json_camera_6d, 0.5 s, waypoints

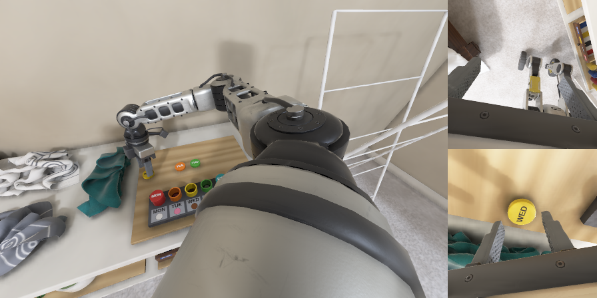R -294 73 560, -11 81 58, 74 45 -49, 53. L -403 271 -18, 0 73 68, 40 -62 67, 110. Base. Head -66 43. Camera 491, 0 -73 -68
{"right": {"position": [-0.294, 0.073, 0.560], "rotation": [0.660, -0.375, 0.651, 0.743, 0.454, -0.492], "gripper": 0.053}, "left": {"position": [-0.403, 0.271, -0.018], "rotation": [-0.914, -0.276, 0.295, 0.405, -0.624, 0.669], "gripper": 0.110}, "base": [0.000, 0.000, 0.000], "head": [-1.153, 0.751]}

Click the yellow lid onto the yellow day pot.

{"right": {"position": [-0.294, 0.093, 0.577], "rotation": [0.659, -0.371, 0.654, 0.742, 0.459, -0.488], "gripper": 0.053}, "left": {"position": [-0.403, 0.271, -0.018], "rotation": [-0.914, -0.276, 0.295, 0.405, -0.624, 0.669], "gripper": 0.110}, "base": [0.000, 0.000, 0.000], "head": [-1.150, 0.751]}
